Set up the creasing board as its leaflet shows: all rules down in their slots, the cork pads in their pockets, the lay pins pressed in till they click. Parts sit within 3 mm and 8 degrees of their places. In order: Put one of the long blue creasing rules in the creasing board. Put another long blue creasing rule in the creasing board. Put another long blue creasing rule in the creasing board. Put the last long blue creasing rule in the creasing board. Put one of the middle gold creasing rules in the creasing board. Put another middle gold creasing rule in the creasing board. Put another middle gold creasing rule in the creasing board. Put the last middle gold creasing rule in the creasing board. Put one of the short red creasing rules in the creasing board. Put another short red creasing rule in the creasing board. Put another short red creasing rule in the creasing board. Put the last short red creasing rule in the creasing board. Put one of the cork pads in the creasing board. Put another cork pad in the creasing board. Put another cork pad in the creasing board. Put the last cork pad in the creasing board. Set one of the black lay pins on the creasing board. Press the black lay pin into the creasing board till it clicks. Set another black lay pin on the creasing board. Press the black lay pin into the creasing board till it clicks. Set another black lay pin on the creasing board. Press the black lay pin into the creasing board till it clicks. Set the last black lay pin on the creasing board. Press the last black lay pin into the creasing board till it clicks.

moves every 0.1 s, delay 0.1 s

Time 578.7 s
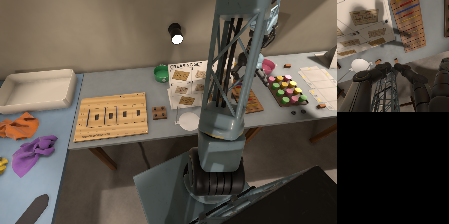C556 R605665409504600498597496475005t500485676i530623658m500513678r470625657e541521343 E475556

R529516521500519500500
R527519523500519500500
R524521525501519500500
R521522526501520499500
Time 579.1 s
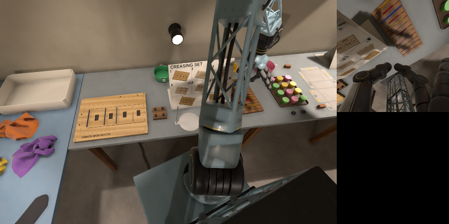C556 R617672417503600497586496450005t500485676i530623658m500513678r470625657e545531357 E475556

R518524528501520499500
R516526529501519499500
R514528530501519500500
R513528531501519500500
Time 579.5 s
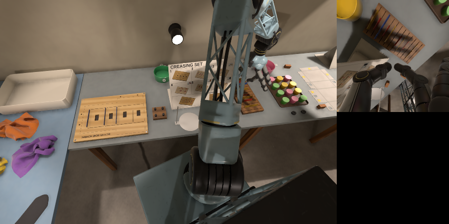C556 R624682429503600496569495428005t500485676i530623658m500513678r470625657e548545370 E475556

R512529532501519500500
R512530533501519499500
R511532533501520499500
R511534532501520500500
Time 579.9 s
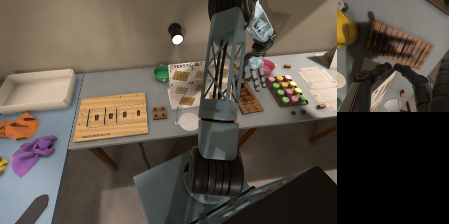C556 R629694443502600496546495411005t500485676i530623658m500513678r470625657e552561382 E475556

R511537529501519500500
R511537525501517500500
R507532518501511499500
R504525511502505499500
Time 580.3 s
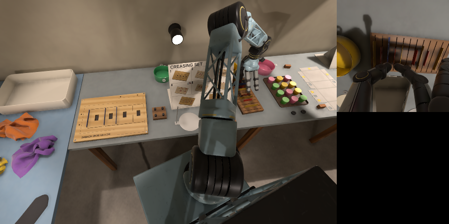C556 R633709454500600495522495403005t500485676i530623658m500513678r470625657e556580391 E475556

R502516505502502500500
R502509501
R501504500
hold
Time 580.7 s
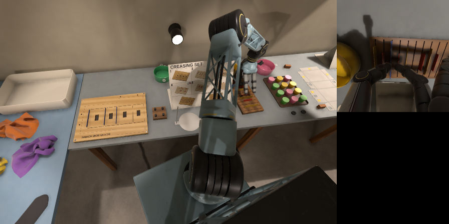C556 R634716456500600496519496402005t500485676i530623658m500513678r470625657e559587393 E475556

R499500500
R500500500
hold
hold
R500507500500500499500
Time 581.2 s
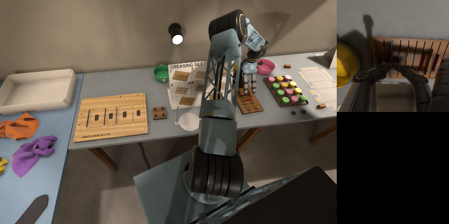C556 R634716456500600496519496402005t500485676i530623658m500513678r470625657e559587393 E475556

R499515500
R499518500
R500513500
R500507500
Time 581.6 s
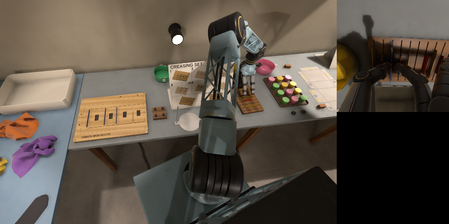C556 R634721456501600496519496402005t500485676i530623658m500513678r470625657e559590394 E475556

hold
Rm500504501
Rt500501500i500501499m500501501
Rt500504500m500497501
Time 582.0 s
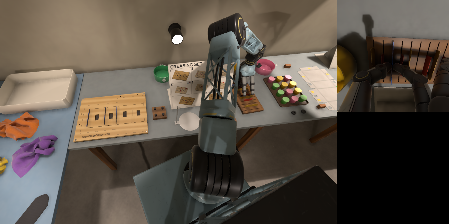C556 R634722456501600496519496402002t500485676i530623658m500511677r470625657e559591395 E475556

Rm500498501
R500502499t500501500m500500501
Rt500503499i500501499m500496498r500498502
Rt500507497i500498502m500490495r500493506
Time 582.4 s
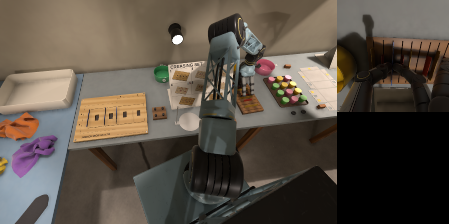C556 R634722456501600496519496402000t500487676i530622659m500509678r470625657e559591395 E475556

R500500499t500510495i500493505m500485492
R500495499t500510495i500491507r500492506
R500489500t500511495i500491507m500485493r500492506
R500482500t500510496i500496503r500492506
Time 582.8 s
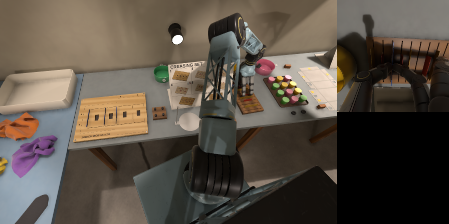C556 R634721456501600496519496402000t500488675i530612668m500508677r470617663e559591394 E475556

R500479500i500498501r500492505
R499485500r500492505
R499494500r500492505
Ri500496502r500492505
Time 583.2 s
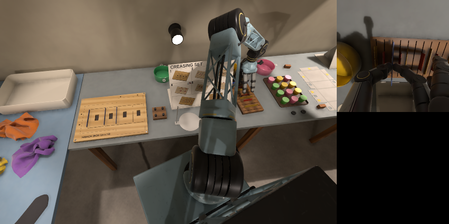C556 R634715456501600497519496402000t500488675i530608670m500508677r470607670e558586393 E475556

Ri500495503r500492505
Ri500494503r500494503
Ri500495503
hold
